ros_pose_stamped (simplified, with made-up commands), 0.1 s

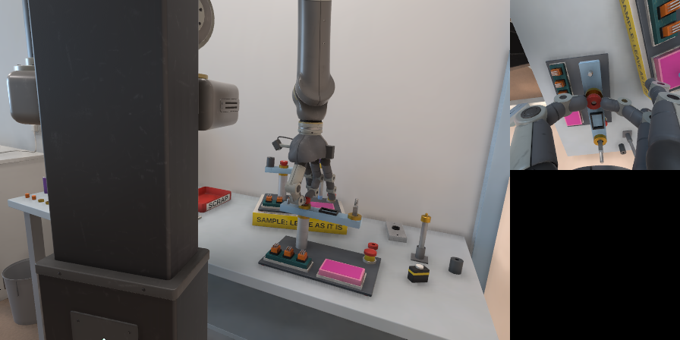R 297 -243 137, 2 -1 -100, 92 -40 2, 20, tips 0 -24 157, 30 95 176, 0 19 158, -30 101 174. Base. Camera -499 -290 385, 95 22 -21, 23 -97 4
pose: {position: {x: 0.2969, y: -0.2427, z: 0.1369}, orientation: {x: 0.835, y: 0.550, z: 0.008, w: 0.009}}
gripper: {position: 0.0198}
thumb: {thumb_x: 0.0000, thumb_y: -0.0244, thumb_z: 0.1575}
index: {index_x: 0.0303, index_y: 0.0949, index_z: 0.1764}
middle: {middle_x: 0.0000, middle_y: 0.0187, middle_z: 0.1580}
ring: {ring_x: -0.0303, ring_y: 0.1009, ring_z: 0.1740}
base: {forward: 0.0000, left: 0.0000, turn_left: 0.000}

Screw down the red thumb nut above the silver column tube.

pose: {position: {x: 0.2969, y: -0.2429, z: 0.1368}, orientation: {x: 0.941, y: 0.339, z: 0.003, w: 0.015}}
gripper: {position: 0.0048}
thumb: {thumb_x: 0.0000, thumb_y: -0.0177, thumb_z: 0.1544}
index: {index_x: 0.0303, index_y: 0.0953, index_z: 0.1762}
middle: {middle_x: 0.0000, middle_y: 0.0120, middle_z: 0.1556}
ring: {ring_x: -0.0303, ring_y: 0.1001, ring_z: 0.1744}
base: {forward: 0.0002, left: 0.0000, turn_left: 0.000}
